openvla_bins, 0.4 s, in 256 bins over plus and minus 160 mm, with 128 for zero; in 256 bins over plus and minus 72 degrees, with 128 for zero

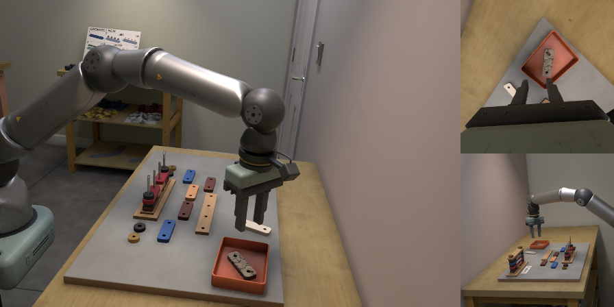R 38 131 737, -8 92 38, -78 18 -60, 37. Base. Camera 501, 8 -92 -38

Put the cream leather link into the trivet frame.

141 125 197 131 95 114 86 128 128 128
